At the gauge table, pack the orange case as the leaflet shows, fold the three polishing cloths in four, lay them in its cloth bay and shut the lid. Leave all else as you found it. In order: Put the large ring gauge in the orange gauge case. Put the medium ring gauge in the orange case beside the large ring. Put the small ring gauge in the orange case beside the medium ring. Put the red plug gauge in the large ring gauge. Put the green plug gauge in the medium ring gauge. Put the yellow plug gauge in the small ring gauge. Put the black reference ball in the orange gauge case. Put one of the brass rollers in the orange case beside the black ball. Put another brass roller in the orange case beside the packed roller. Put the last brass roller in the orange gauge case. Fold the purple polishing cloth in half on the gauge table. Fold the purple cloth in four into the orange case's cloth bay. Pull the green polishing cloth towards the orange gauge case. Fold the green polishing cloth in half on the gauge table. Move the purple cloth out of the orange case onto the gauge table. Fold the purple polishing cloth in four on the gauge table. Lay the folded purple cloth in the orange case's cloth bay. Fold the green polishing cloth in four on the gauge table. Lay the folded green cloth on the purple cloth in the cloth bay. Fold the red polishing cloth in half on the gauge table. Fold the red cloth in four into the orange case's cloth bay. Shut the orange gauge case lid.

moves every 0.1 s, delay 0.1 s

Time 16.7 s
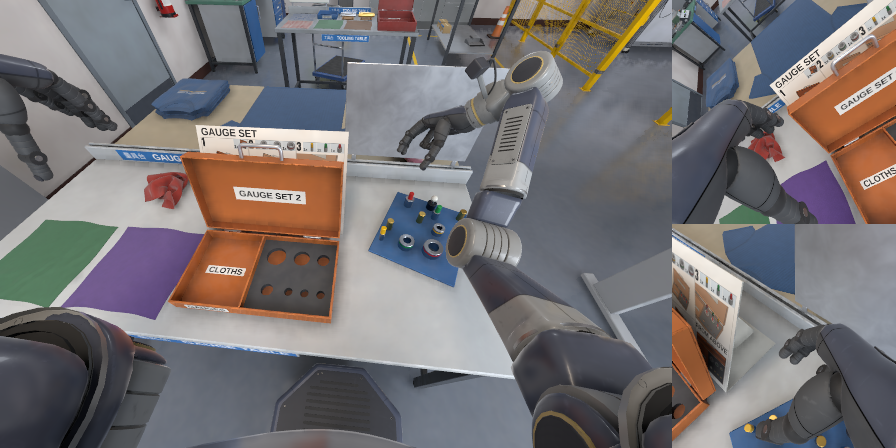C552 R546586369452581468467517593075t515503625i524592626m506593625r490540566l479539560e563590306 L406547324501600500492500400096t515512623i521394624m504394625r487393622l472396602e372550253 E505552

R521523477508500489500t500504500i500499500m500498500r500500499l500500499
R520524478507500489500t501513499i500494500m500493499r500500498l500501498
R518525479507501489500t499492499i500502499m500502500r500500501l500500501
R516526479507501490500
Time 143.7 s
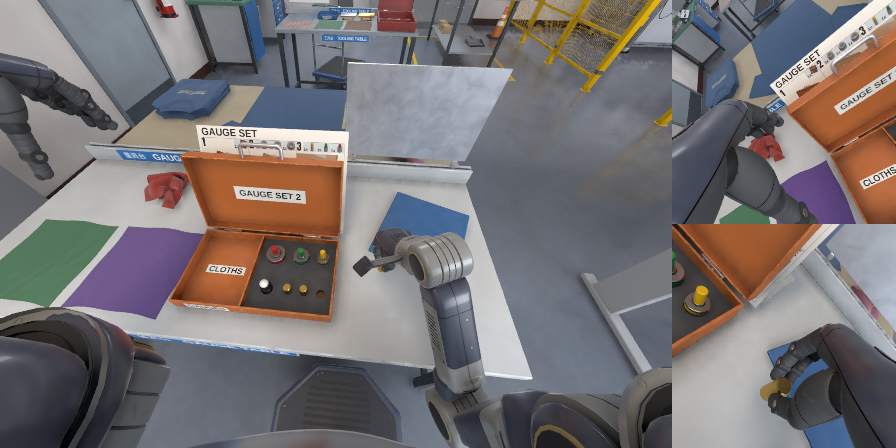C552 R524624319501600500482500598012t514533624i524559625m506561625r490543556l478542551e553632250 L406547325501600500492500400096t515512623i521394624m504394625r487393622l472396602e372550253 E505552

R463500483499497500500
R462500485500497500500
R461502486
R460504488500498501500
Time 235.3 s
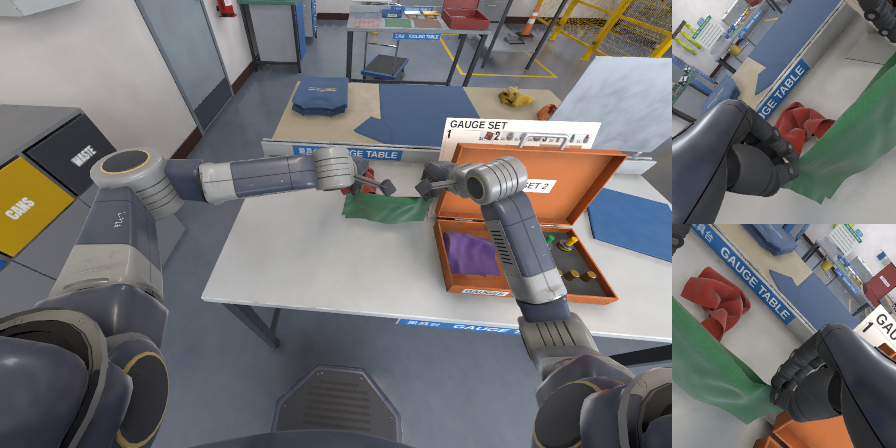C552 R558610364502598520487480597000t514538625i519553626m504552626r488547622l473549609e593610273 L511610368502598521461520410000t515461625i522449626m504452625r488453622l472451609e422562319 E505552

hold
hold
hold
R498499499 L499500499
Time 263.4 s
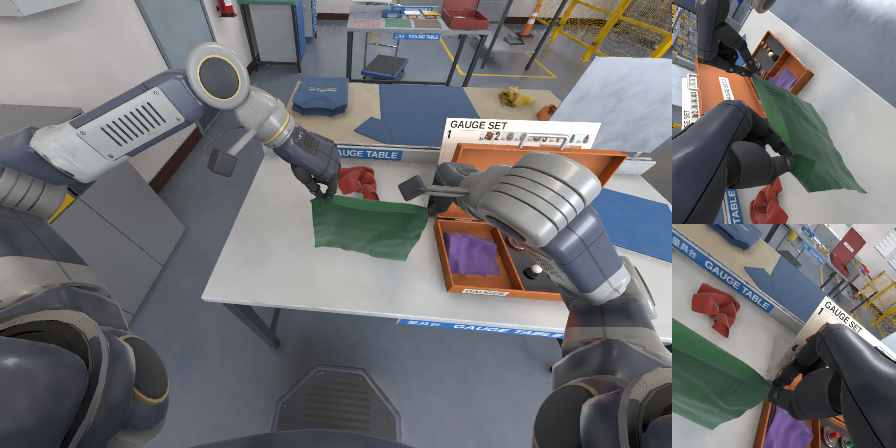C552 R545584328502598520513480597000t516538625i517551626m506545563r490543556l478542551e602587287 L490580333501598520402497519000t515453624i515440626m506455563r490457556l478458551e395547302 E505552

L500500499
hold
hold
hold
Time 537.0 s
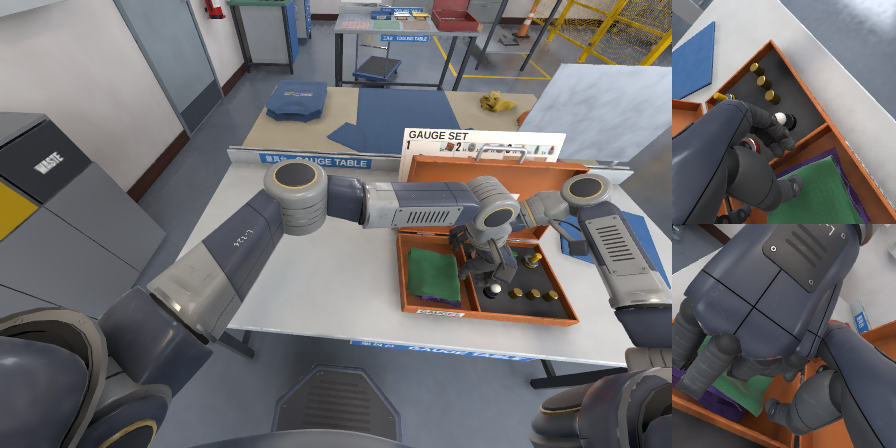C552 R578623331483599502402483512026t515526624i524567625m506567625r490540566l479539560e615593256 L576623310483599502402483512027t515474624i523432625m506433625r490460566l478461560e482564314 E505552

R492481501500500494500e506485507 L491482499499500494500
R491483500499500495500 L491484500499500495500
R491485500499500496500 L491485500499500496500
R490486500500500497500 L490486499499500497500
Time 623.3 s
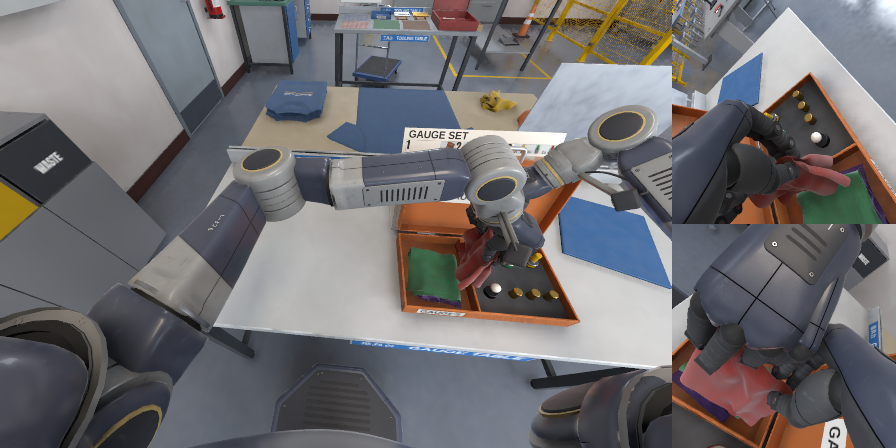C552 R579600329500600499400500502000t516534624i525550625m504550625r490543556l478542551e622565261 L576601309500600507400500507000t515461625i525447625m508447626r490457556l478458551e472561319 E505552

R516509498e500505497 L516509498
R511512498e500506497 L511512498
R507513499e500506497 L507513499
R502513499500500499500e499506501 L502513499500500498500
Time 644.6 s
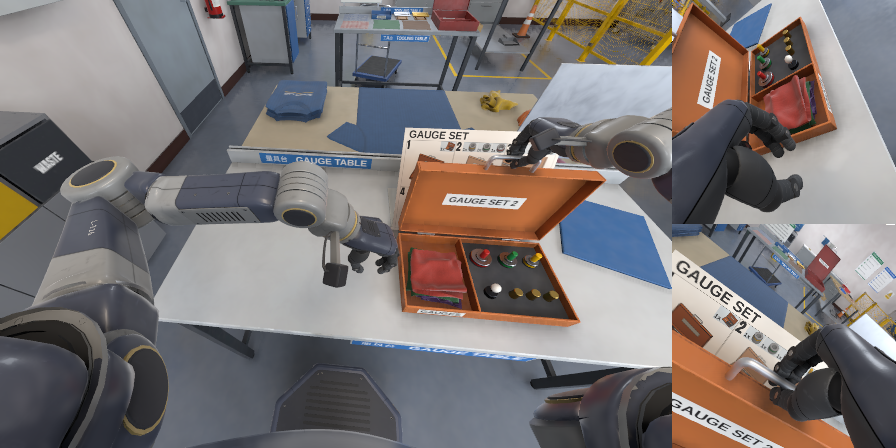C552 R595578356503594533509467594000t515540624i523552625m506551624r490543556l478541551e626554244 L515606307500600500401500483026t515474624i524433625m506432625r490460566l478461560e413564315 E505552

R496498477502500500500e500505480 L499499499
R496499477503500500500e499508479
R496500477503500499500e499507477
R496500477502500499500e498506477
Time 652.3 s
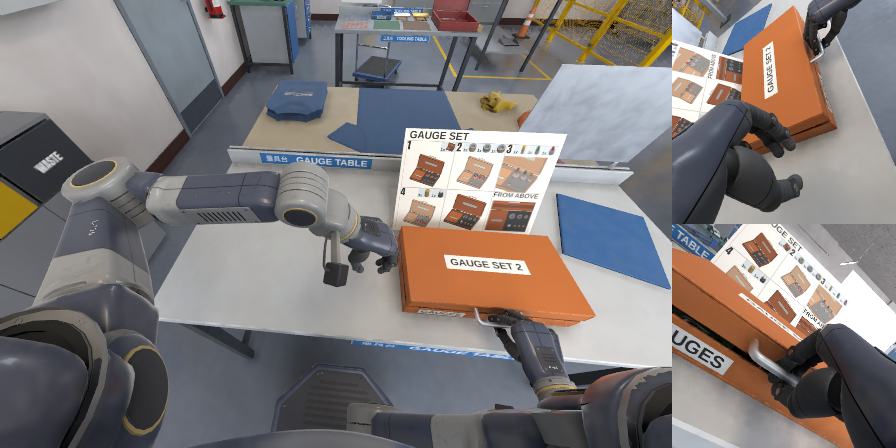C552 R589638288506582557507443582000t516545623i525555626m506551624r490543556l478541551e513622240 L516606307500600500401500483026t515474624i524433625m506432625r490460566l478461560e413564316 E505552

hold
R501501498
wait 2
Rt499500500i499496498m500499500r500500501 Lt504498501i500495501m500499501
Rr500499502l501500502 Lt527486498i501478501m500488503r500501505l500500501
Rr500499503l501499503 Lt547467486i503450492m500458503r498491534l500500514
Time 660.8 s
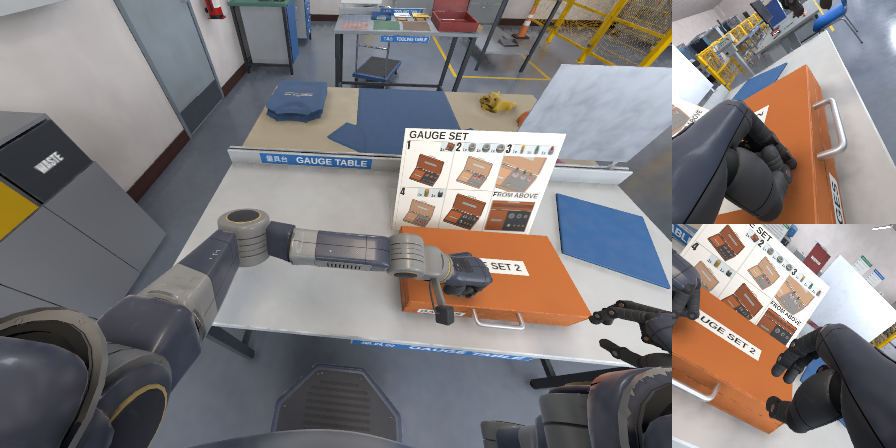C552 R611604276503592538508462592021t515529624i524564626m506565625r490540566l479538559e570630234 L574629302535594496407534486000t521456580i517454624m506456574r490460566l477461559e455591316 E505552

R506499496t500478500i500523500m500522500 L500475499e502485507
R506498495t500474500i500526500m500525500 L498469498i500499500e502481508
R506498494t500475500i500524500m500527500 L495470496i500502499e499485506
R506498495t501482499i499516499m500520500 L491473493e496488505
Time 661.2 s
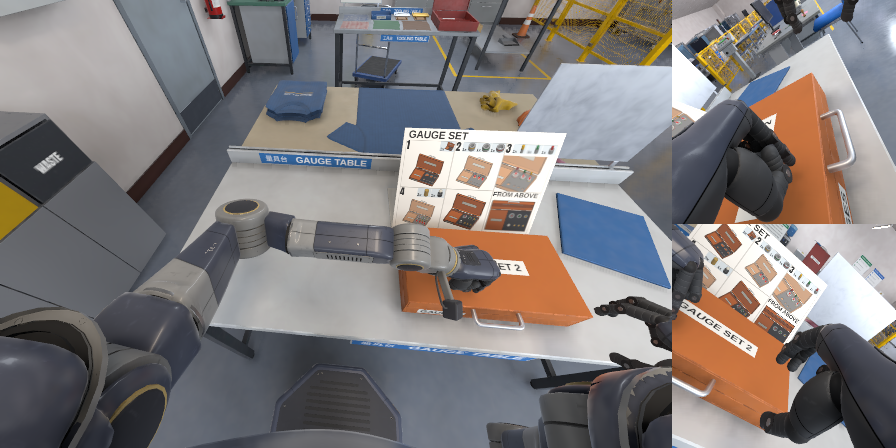C552 R613603274503593538508462592063t515508625i524587626m506586626r490540566l479538559e572629233 L573621302534594496407533486000t521456580i517449625m506456574r490460566l477461559e455586318 E505552

R507498495t500488498i499508499 L486475490i500502500
R507498495i500505498m500504499 L482476487i500501500
R507499495t500497499e505498494 L477478483
R507499495 L473480481
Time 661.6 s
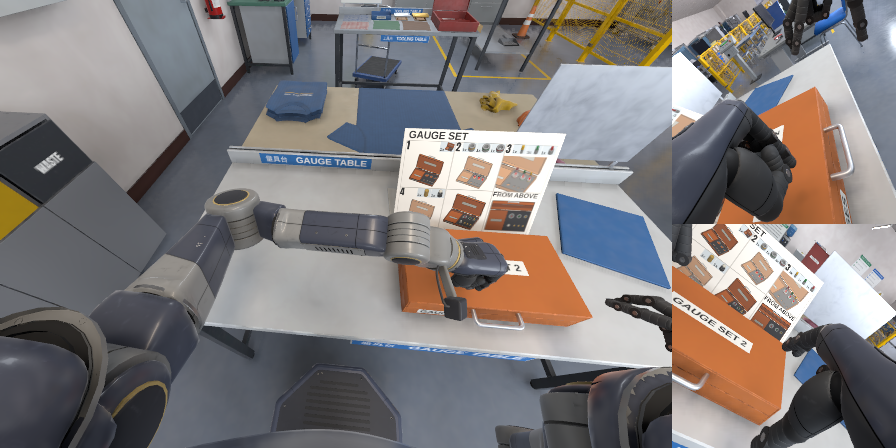C552 R617603273503592538508462592096t515489623i523604625m506606626r490540566l479538559e575628232 L568609298534594496407533486000t521456580i517452624m506456574r490460566l477461559e451582320 E505552

R507498495 L469483478
R507498495i500504499 L466485476e482497500
R506499495 L466489475e481497500
R505498496 L469492477
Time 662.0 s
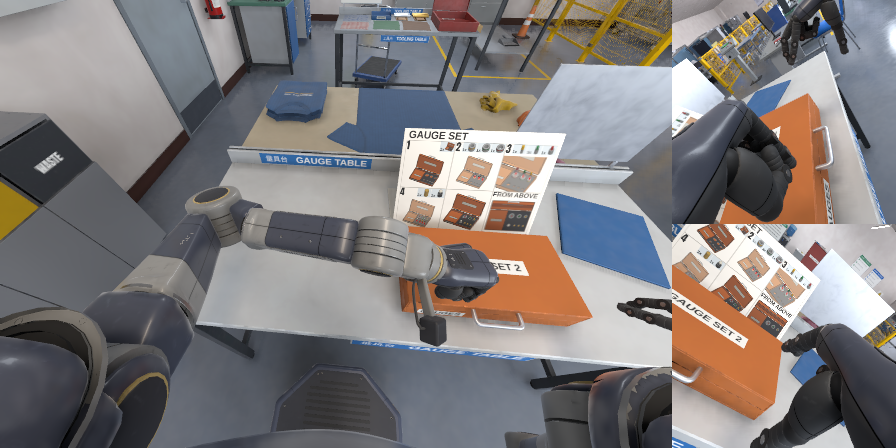C552 R621603271503593538508462592096t515488623i524602625m506606625r490540566l479538559e578627230 L555601289534594496407533486000t521456580i517453624m506456574r490460566l477461559e443581320 E505552

R504498497 L475495482
R503499498 L482498487
L490499493
hold
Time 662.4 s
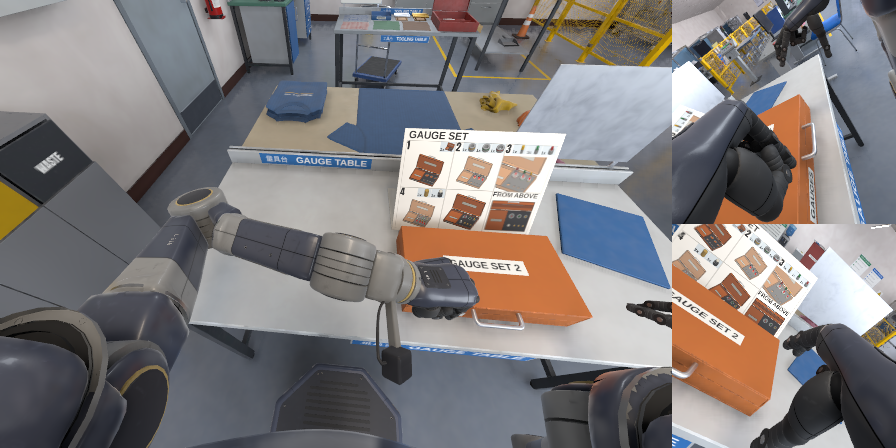C552 R623602270503593538508462592096t515488623i524606624m506606625r490540566l479538559e579626230 L544599281534594496407534486000t521456580i517453624m506456574r490460566l477461559e437582319 E505552

hold
L500500499
hold
hold
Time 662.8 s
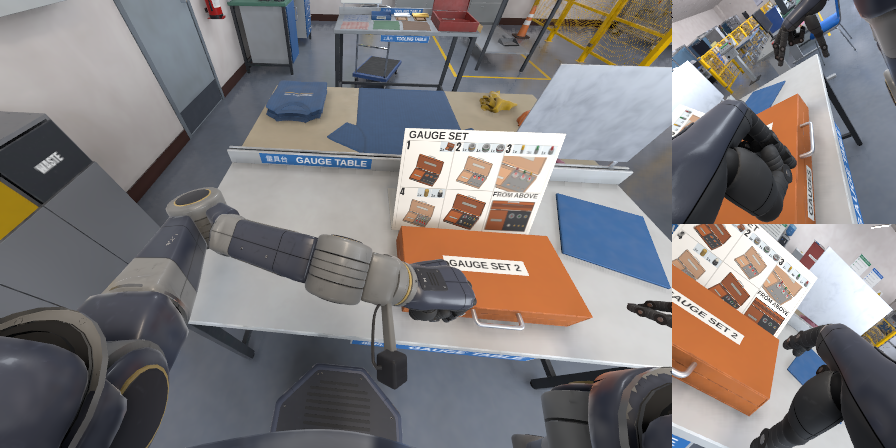C552 R623602270503593538508462592096t515488623i524606624m506606625r490540566l479538559e579626230 L543599281534594496407533486000t521456580i517453624m506456574r490460566l477461559e437582319 E505552

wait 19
Li500499500
Lt499500510i499489503m500500505r500500502
Lt498510531i499474505m499498522r500501516l501502507
Lt495535543i501455502m498475543r498487542l500498529
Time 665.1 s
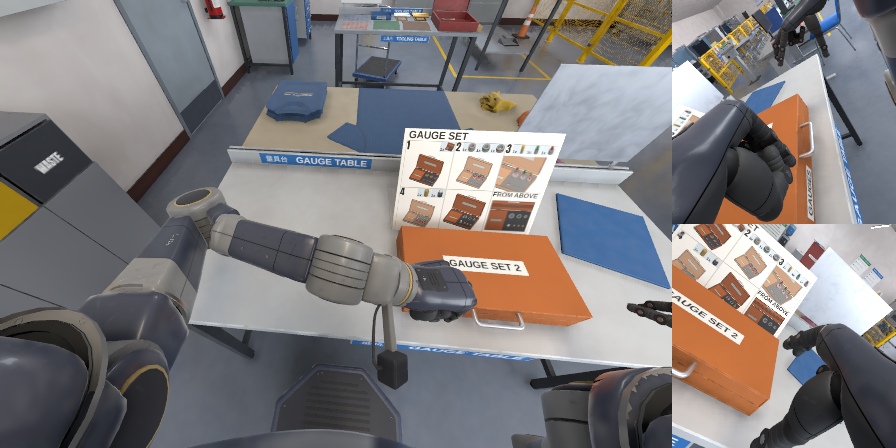C552 R623602270503593538508462592096t515488623i524606624m506606625r490540566l479538559e579626230 L543599281534594496407533486000t521456585i517447626m506456577r490460567l478461560e437582319 E505552

Lt495554532i503457498m498443544r497457553l497471547
Lt496547514i505470496m499441528r496432538l493440538
Lt499526501i504479496m500466510r499450516l493438515
Lt500510499m500484500r501476501l499464498
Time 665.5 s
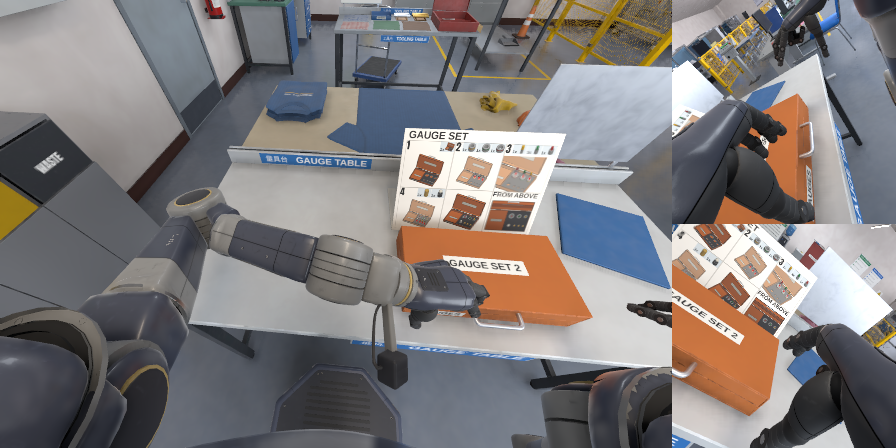C552 R623602270503593538508462592096t515488623i524606624m506606625r490540566l479538559e579626230 L544599281534594496407533486093t515509624i520403627m504399626r486403623l472411609e437582319 E505552

Lr501490498l501488495
Ll501493496
Lr500494499l500494497
hold
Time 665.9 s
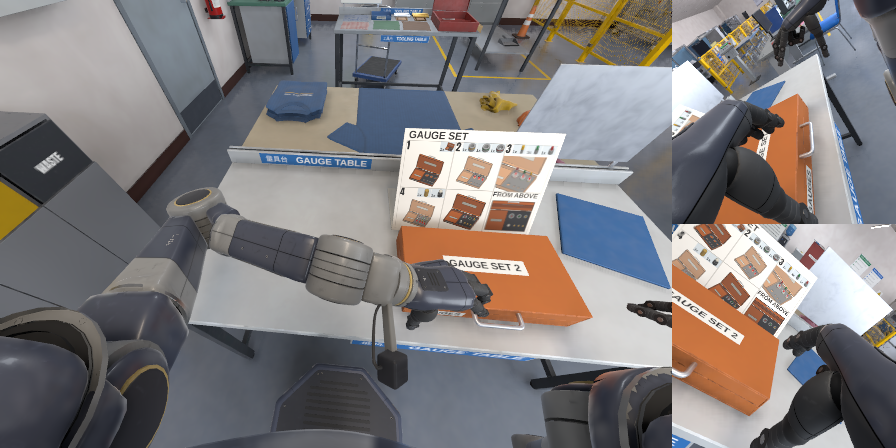C552 R623602270503593538508462592096t515488623i524606624m506606625r490540566l479538559e579626230 L543599281534594496407533486096t516512623i521396625m504394625r487394621l473399604e437582319 E505552

hold
hold
hold
hold
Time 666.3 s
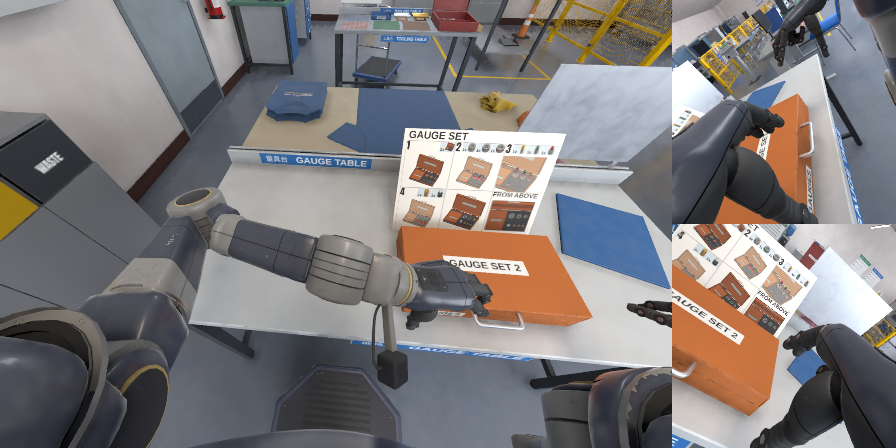C552 R623602270503593538508462592096t515488623i524606624m506606625r490540566l479538559e579626230 L543599281534594496407533486096t516512623i521396625m504394625r488393621l472396602e437582319 E505552

hold
hold
hold
hold
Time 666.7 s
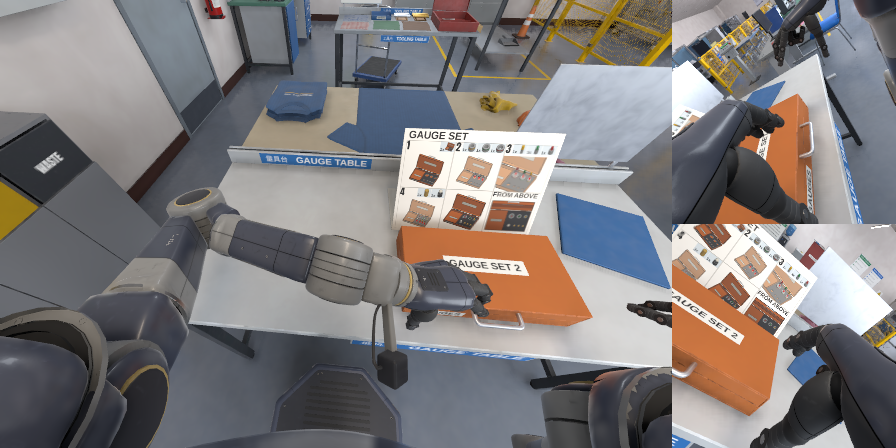C552 R623602270503593538508462592096t515488623i524606624m506606625r490540566l479538559e579626230 L543599281534594496407533486096t516512623i521396625m504394625r488393621l472396602e437582319 E505552

done
